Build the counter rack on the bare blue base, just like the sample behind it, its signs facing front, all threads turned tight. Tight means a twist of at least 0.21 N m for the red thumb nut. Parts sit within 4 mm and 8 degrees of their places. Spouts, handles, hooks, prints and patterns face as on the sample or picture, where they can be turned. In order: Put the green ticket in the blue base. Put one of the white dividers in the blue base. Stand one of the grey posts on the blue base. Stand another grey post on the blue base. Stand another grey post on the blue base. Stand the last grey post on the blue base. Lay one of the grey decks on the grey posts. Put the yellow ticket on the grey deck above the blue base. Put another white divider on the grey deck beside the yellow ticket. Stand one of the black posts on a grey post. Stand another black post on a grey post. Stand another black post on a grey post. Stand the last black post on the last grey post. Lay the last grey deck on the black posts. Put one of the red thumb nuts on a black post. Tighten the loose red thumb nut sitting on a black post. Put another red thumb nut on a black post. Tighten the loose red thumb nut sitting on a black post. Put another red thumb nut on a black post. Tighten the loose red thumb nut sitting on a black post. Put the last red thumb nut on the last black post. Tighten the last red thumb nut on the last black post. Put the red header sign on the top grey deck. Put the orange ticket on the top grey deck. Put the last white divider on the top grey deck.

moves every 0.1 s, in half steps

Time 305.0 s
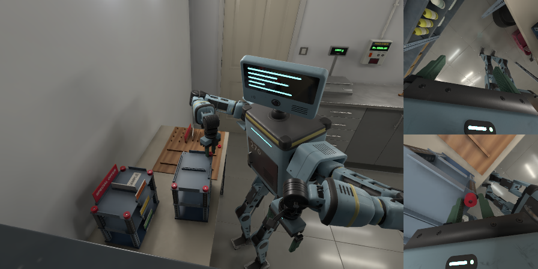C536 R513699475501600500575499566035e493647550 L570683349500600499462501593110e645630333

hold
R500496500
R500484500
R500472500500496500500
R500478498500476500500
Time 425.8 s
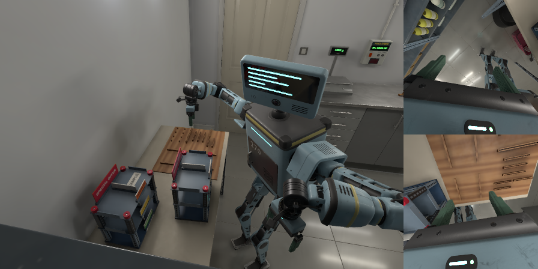C536 R485683537502600500512500599080e529652595 L570683349500600499462501593110e645630332

hold
hold
hold
hold
hold
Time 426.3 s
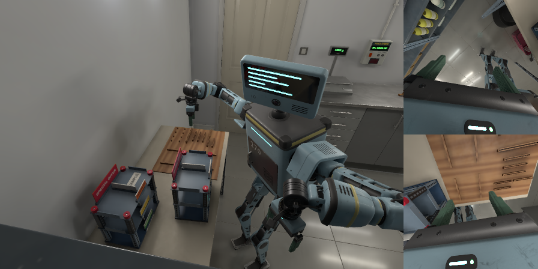C536 R485683537502600500512500599080e529652595 L570683349500600499462501593110e645630332

done
